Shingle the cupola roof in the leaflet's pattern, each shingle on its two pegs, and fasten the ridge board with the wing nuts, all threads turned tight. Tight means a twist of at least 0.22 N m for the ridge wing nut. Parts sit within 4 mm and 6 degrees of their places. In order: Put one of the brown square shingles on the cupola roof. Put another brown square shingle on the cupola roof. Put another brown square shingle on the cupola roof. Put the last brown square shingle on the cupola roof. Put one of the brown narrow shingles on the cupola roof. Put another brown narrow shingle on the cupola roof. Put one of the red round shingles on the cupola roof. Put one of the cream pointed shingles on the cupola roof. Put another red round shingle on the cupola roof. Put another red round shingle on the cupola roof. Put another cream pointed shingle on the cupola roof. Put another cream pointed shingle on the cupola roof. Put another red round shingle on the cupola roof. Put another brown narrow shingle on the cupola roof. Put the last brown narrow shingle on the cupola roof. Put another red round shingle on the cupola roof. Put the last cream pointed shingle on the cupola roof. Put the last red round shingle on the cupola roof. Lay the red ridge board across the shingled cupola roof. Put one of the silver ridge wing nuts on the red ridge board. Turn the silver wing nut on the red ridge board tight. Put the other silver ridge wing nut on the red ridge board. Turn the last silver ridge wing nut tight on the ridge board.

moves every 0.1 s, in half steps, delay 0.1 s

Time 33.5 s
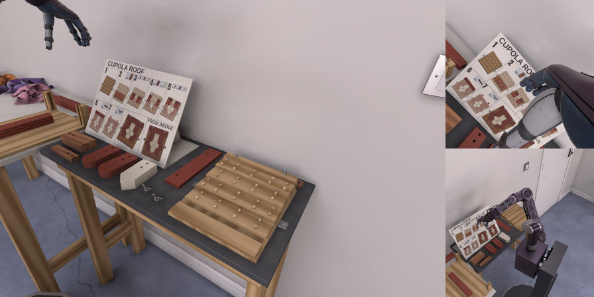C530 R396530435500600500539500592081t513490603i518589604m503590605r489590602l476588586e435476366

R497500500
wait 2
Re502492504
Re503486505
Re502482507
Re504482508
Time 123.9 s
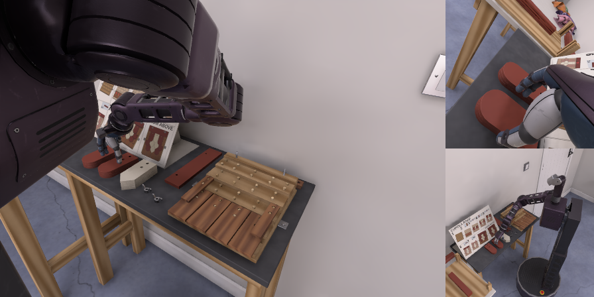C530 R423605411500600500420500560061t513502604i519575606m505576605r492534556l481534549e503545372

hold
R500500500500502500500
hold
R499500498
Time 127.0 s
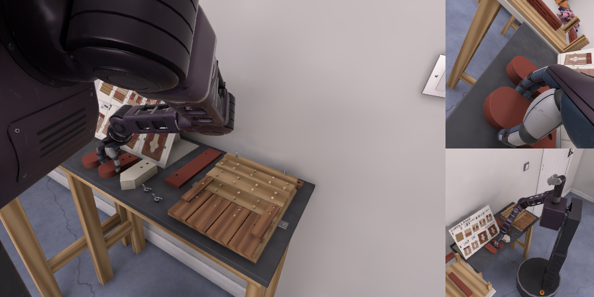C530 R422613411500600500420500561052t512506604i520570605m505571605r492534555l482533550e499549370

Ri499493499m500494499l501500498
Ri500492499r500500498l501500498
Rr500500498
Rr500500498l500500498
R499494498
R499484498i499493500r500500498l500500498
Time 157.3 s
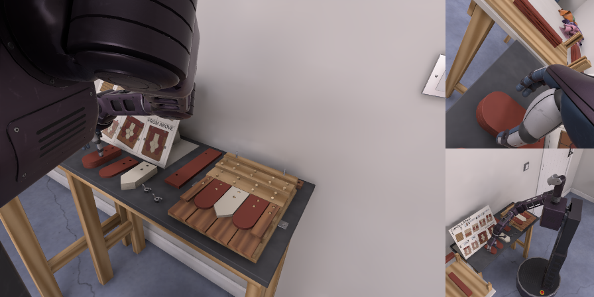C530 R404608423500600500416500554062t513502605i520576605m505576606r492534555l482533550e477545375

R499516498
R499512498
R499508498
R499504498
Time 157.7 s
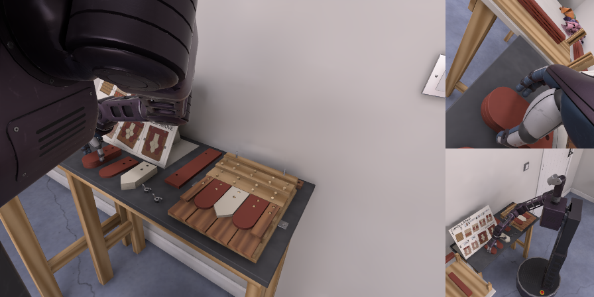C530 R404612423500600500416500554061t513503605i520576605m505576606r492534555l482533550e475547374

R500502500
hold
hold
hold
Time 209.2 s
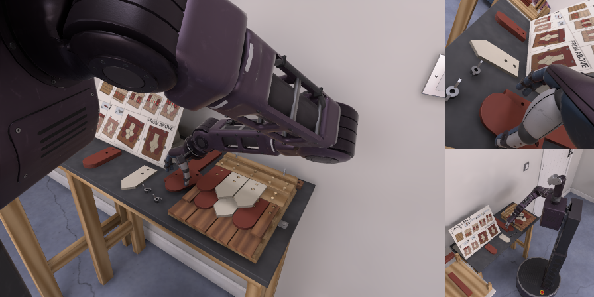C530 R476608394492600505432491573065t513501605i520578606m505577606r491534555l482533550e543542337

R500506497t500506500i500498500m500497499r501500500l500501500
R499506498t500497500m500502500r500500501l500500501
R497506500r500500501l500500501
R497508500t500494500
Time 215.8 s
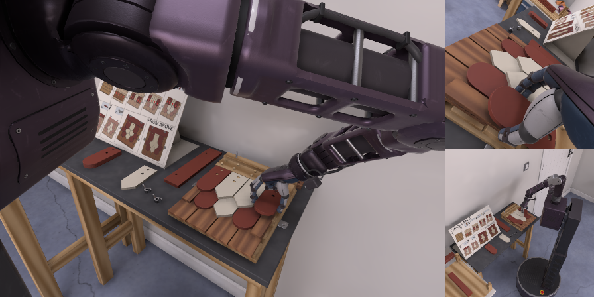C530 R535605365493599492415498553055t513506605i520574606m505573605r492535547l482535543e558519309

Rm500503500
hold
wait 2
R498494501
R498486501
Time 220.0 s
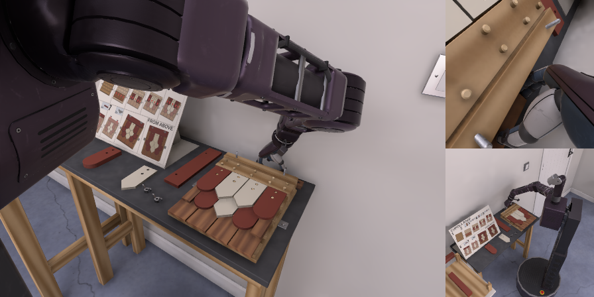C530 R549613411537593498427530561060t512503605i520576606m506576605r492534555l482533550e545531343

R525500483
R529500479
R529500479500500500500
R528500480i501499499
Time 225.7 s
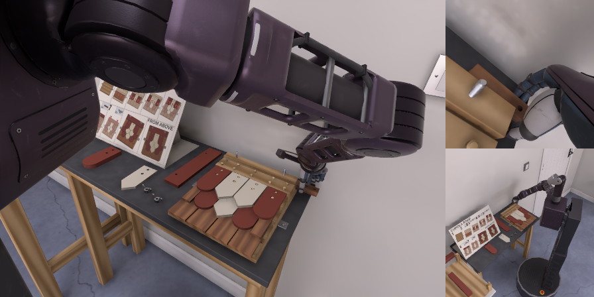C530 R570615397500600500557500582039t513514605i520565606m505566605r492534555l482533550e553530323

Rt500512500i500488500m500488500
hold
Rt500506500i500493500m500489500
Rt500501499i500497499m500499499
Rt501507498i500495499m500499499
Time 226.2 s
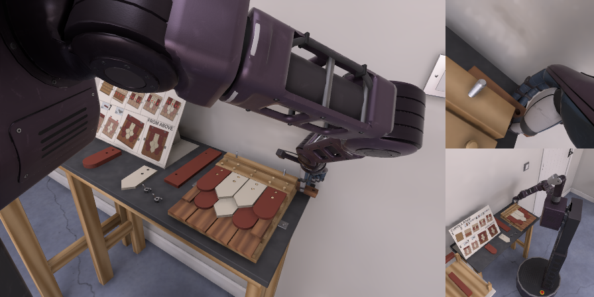C530 R570614396500600500557500582023t512521605i520556606m506556606r492534555l482533550e553530323

Rt501513496i500494498m500497498r500500498l500500498
Rt501515496i499493498m499495498
Rr500500497
Rt502512497i499492498l501500498
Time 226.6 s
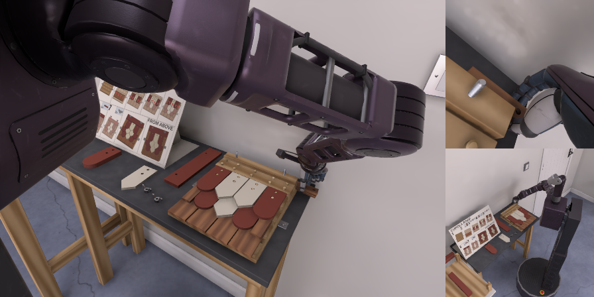C530 R570615396500600500557500582022t512522604i520556606m506557605r492534554l482533549e553530323

Ri499492498r500500498
Rr500500498l501500498
hold
Rr500500498l500500498
hold
R497492500r500500498l500500498
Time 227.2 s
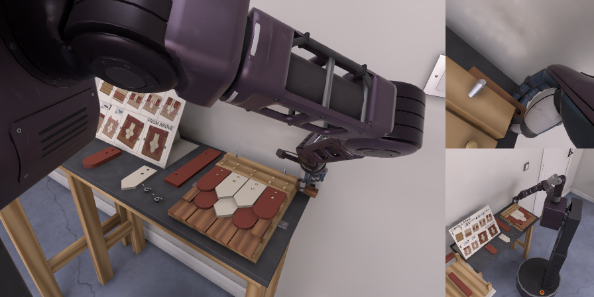C530 R570615396500600500557500582022t513522604i520556606m505556605r492534550l483533545e553530323

R497482500
R499464498
R499442498r500501499l500501499
R493426501500492500500
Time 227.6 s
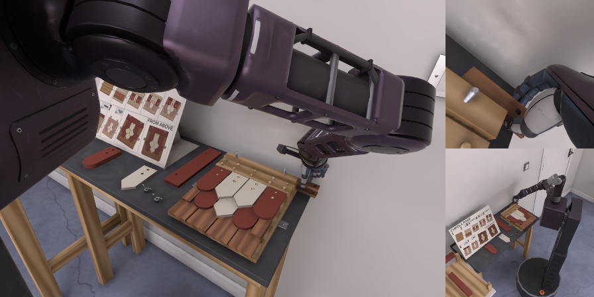C530 R570609396500600500557500582022t513522604i520556606m505556605r492534549l482533544e554528322

R486420501501482502500
R475424505501472502500
R465436508501464502500r499501499l500501499
R454456509500460500500
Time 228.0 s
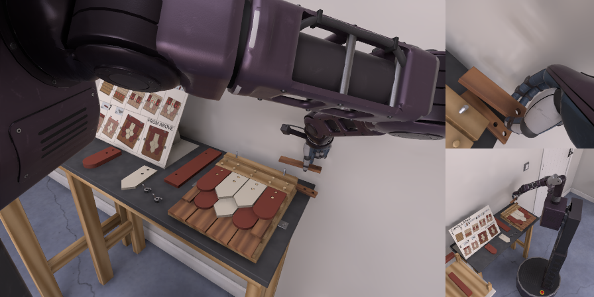C530 R567594397500600501545500589022t513522604i520556606m505556605r492534548l482534543e557520317

R445478511500460500500
R438492512500462503500
R435498512500462503500
R436500513501462502500
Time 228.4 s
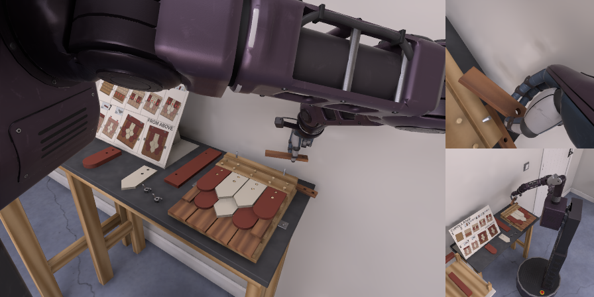C530 R556590399499600500518500598022t513522604i520556606m505556605r491535547l482535542e557517316

R436500513500460500500
R436498513498460501500
R435498512500460503500e496502524
R435500512501460502500e496500527
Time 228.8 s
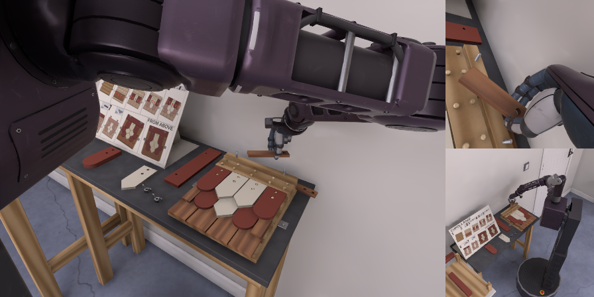C530 R543590402498600500489500599022t513522604i520556606m505556605r491535547l482535542e557518319

R435500512500460500500
R435498512498462501500
R435498512498460501500
R438498512498460501500
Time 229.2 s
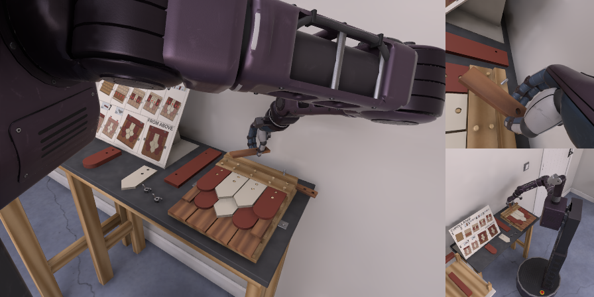C530 R530590405498600499462500593022t513522604i520556606m505556605r491535547l482535542e556519325

R436500513500460503500
R438504512501462502500
R438514512500462500500
R442528511498460501500
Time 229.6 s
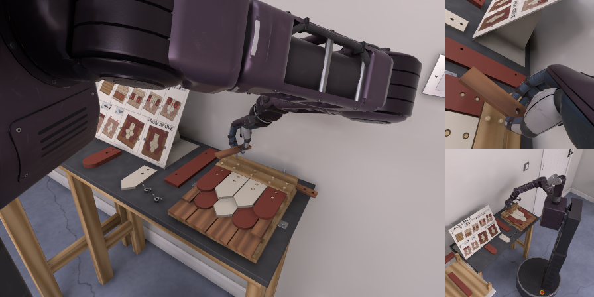C530 R517590407497600498438500578022t513522604i520556606m505556605r491535547l482535542e553522332

R451546509498460501500
R462548507500466500500
R475536505500472500500
R486520501500482500500
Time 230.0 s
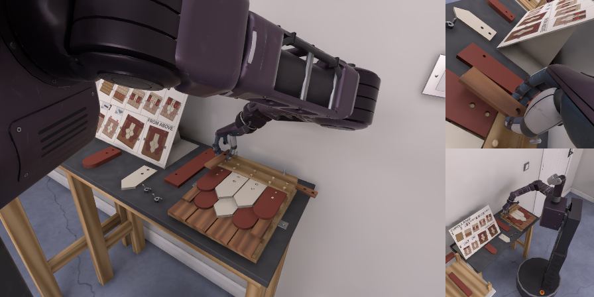C530 R508599409497600497419500559022t513522604i520556606m505556605r491535547l482535542e548529340

hold
R497502497502498499500
hold
hold
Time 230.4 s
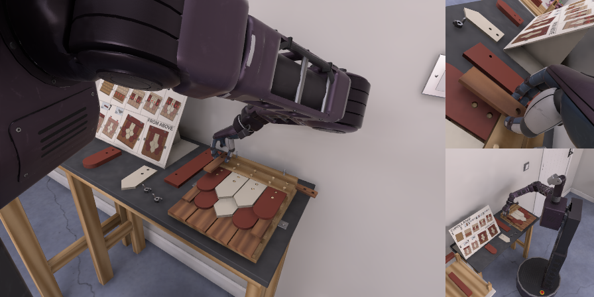C530 R507601410497600497416500554022t513522604i520556606m505556605r491535547l482535542e546531342

R498504501497502503500
R498510501495502504500
R498512501t500512497i498491498m501495499r500501500
R500510500
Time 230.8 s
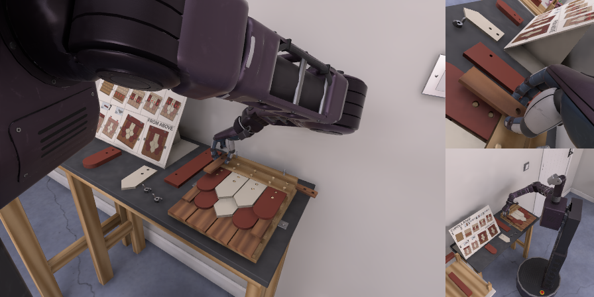C530 R507602410496600495416499555022t513522604i520556606m505556605r491535547l482535542e545532343

R499508498
R497508500
R497506500
hold
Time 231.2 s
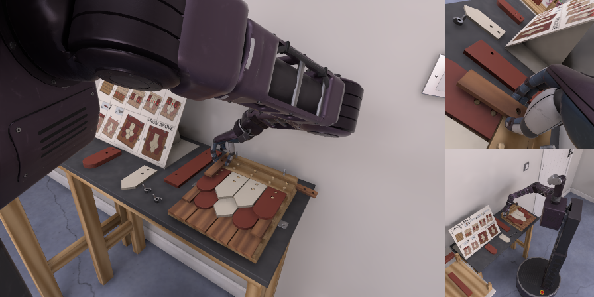C530 R507604410496600495416499555022t511522604i519555606m506556605r491536547l482535542e544533343

R499502498500500500500
Rt503513497i499492497
hold
hold
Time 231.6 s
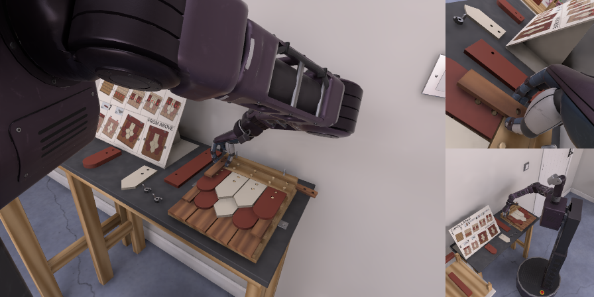C530 R507605410495600495416499555022t512522604i519555606m506556605r491536547l482535542e544534343

Rt501506499i500496499m500498499
Rt499500500i500500501m500499500
Rt499498500i500502500m500502500
Rt500496500i499504500m500504500
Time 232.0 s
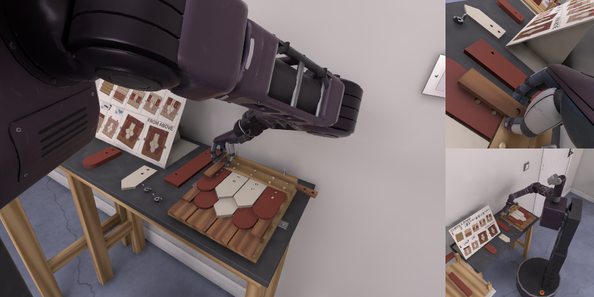C530 R507605410496600495416499555024t512520605i520556606m506557606r491536547l482535542e544534343

Rt500495500i500507500m500506500r500500501l500499501
R497500500t501496500i500506500r500500503l500498504
Rt501499500i501503500m499502500r500499503l500499503
Rr500498505l501498503
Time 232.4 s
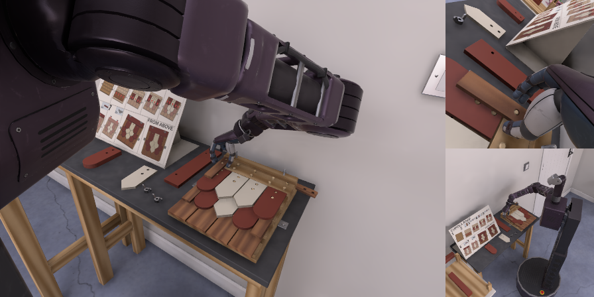C530 R507605410496600495416499555034t512516605i519563606m506562606r492536549l482534545e544534343

Rr500499503l501499504
Rr500500503
R499492498r500500502
R499482498l500500501
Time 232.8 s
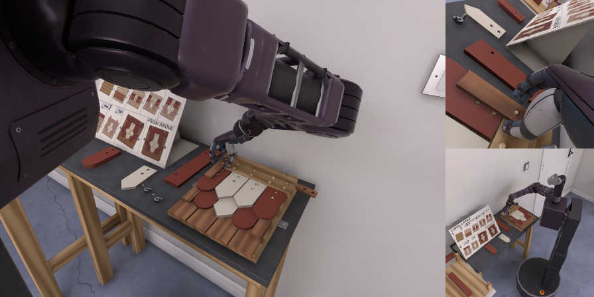C530 R507605410496600495416499555034t512516605i520563606m505562605r492535553l482532549e544534343

R502468499500504500500r500500501l500500501e513476494
R503452497500510500500r500500501
R512448496500520500500
R522458492500530500500
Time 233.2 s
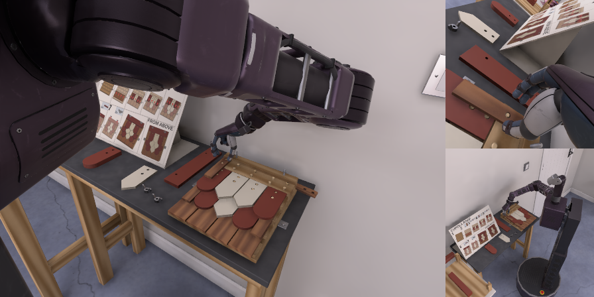C530 R508597410495600495419499559034t512516605i520563606m505562605r492534555l482532550e547529342

R535476489502536499500r500499501
R544490488502538499500
R551498487502538499500
R554500487502538499500
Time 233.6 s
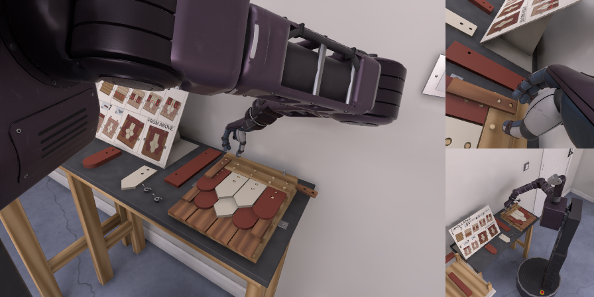C530 R516593408495600497437499578034t512516605i520563606m505562605r492534556l482532550e552524335

R556500486500536497500
R556498486500536497500
R557498485502538499500
R557500485502538499500
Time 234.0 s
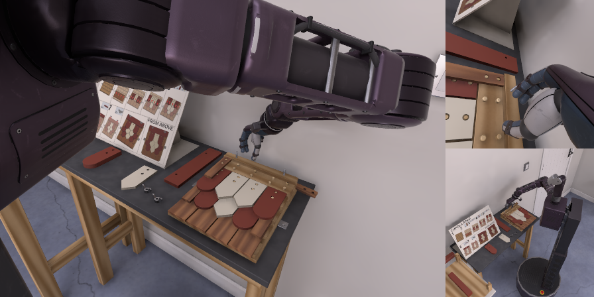C530 R528593405496600499460499592034t512516605i520563606m505562605r492533556l482532550e555522327

R557500485499538498500
R557498487499538498500
R557498487500538497500
R556500486500538497500
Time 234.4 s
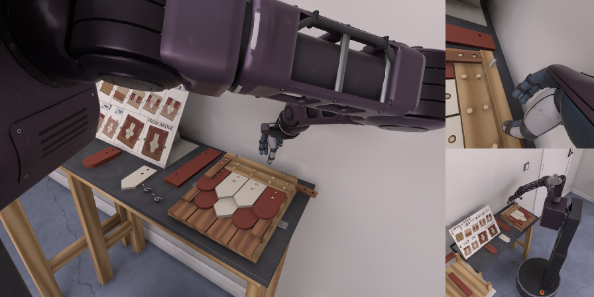C530 R541593402496600500486500599034t512516605i520563606m505562605r492533556l482532550e556520321

R556500486500538497500
R556498486500538497500
R557498487500538497500
R557500487499538498500
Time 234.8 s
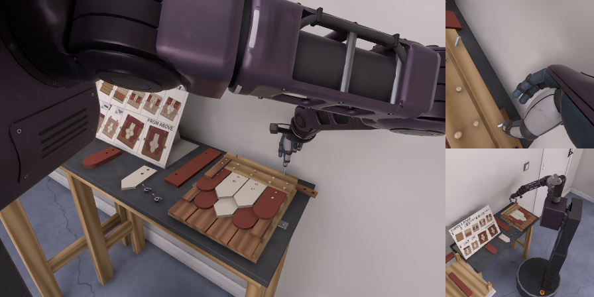C530 R553593399498600501513499599034t512516605i520563606m505562605r492533556l482532550e557519317

R557500487499538498500e502492496
R554504487499538498500
R550514488500538497500
R541530490499538498500
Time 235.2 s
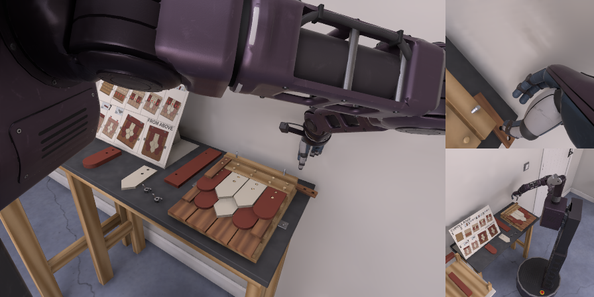C530 R565594397499600501540500592034t512516605i520563606m505562605r492533556l482532550e557518316

R528536493499534498500
R519530495499528498500
R509518498500518497500
hold
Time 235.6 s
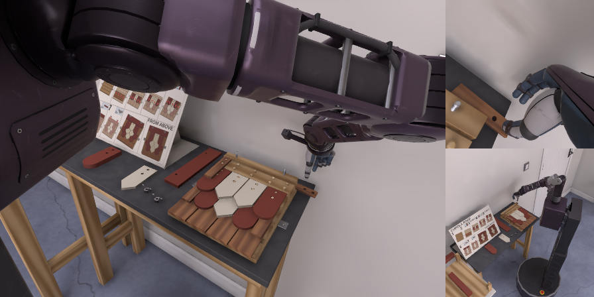C530 R571600395499600500559500580034t512516605i520563606m505562605r492533556l482532550e557521318

R497502500
hold
hold
R497502500i500499500
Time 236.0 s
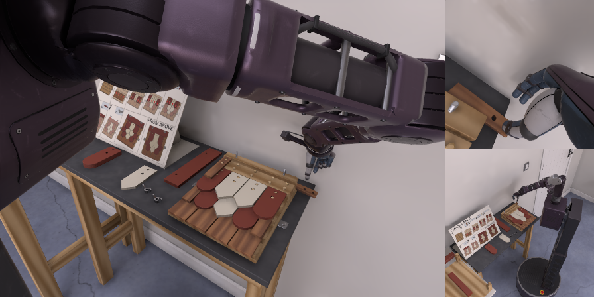C530 R571601395500600500561500579034t512516605i520563606m505562605r492533556l482532550e556522318

R497510500
R499532498
R499550498
R497550500
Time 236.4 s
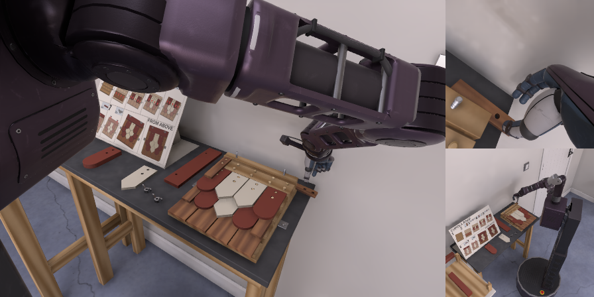C530 R571606395500600500561500580033t512516605i520562606m505562605r492533556l482532550e556524319

R497540500
R497530500
R499522498500500500500
R499516498
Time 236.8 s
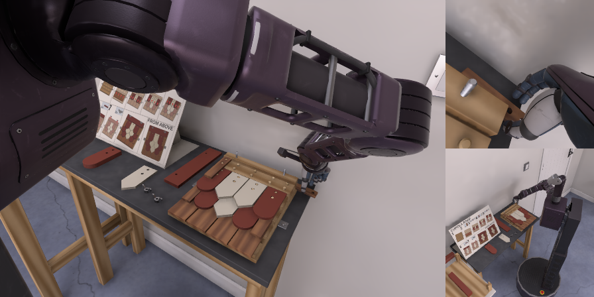C530 R571614395500600500561500580033t512516605i520562606m505562605r492533556l482532550e554529322

R497512500
R497506500
R497504500
hold
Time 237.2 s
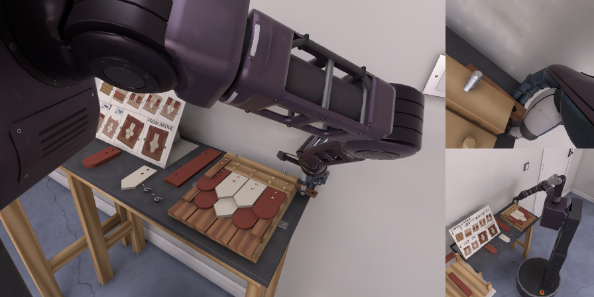C530 R571616395500600500561500580033t512516605i520562606m505562605r492533556l482532550e553531323

Ri500500499
Rt500501500
hold
Rm500499500
Rt500505500i500491501m500495500
hold
Rt500505500i500495500m500495500
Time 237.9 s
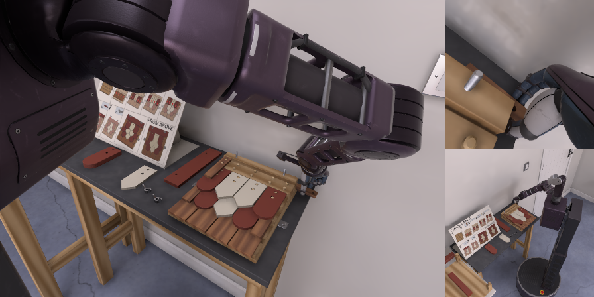C530 R571616395500600500561500580031t512517605i520560605m505561605r492533556l482532550e553531323

Rt500505500i500496499m500495500
Rt501503500i499495499m500499500
Rt501507499i499493499m500498499r500500498l500501499
Rt501511497i499491498m500496498l501500498
Rt502512497m500495498r500500497
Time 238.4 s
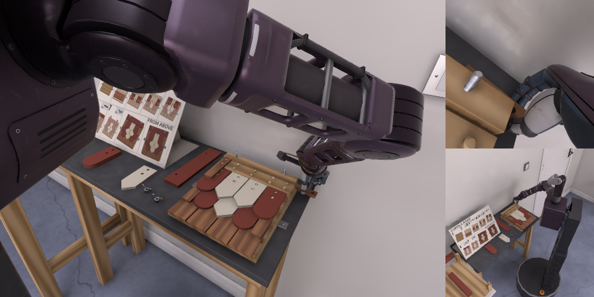C530 R571616395500600500561500580023t512520605i520555606m505556605r492533555l482533550e553531323

Rt502514496i499490497m500494498l501500498
Rr500500498l500500498
Rr500500498l500500498
hold
R496498498r500500498l500500498
R496486498
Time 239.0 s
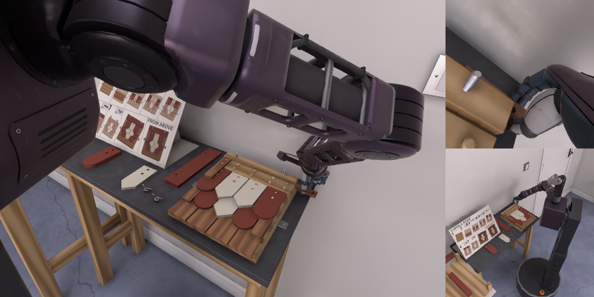C530 R572616395500600501561499579022t512521604i521555606m506556605r492533551l482533546e553531323

R497464500r500500498l500501498
R498438501
R497424497500492500500
R496416498500480500500r500501499l500501499
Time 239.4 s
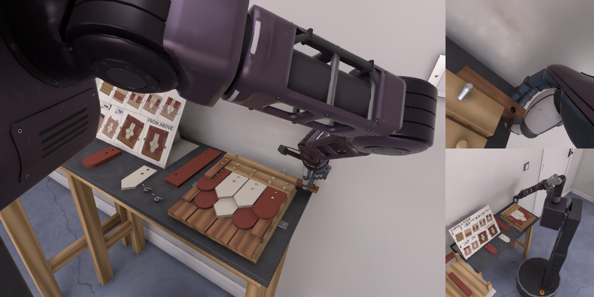C530 R571610395500600500561500580021t512521604i521554606m506555605r492533549l482534544e555527321

R495420497500470500500
R491430495501464502500
R487446493500460503500
R484468493500458503500r500501499
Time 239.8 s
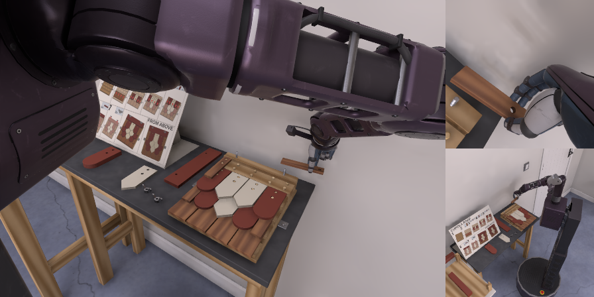C530 R571594395500600501545500589021t512521604i521554606m506555605r492534548l482535543e558518314

R481488492500460500500
R481496490500460500500
R477498488501458502500
R473500486501460502500t503513497r499501499l500501500
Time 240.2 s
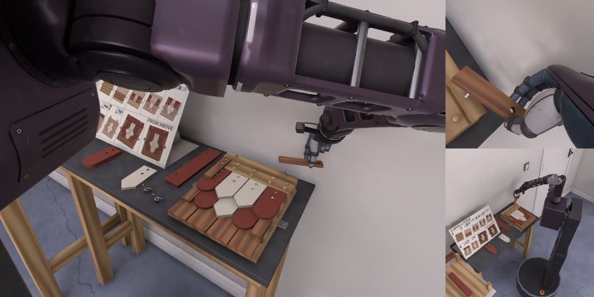C530 R567589393499600500517500599021t512521604i521554606m506555605r492535547l482535543e558515311

R472500484500460500500
R472500484498458501500
R470498486498458501500
R469498487500460503500
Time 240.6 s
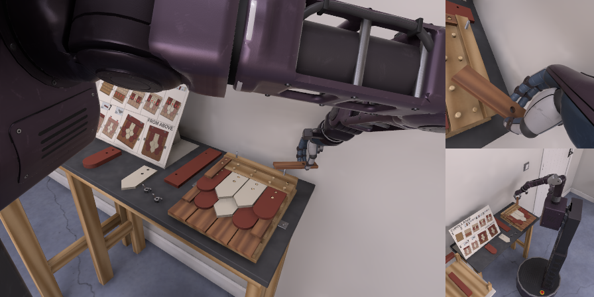C530 R562590390498600500488500599022t513521605i521554606m506555605r491536547l482535543e558514309

R470500486498460501500
R470500486500458500500
R473498486500460500500
R477498488498460501500
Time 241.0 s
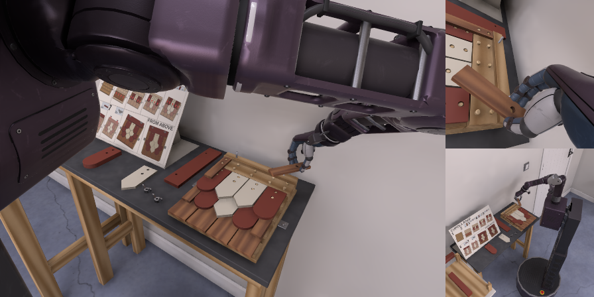C530 R557590387498600499460500592022t513521605i521554606m506555605r491536547l481536543e558515309

R480504491498460501500
R481514492498460501500e497510525
R484530493498460501500
R488544494500460500500
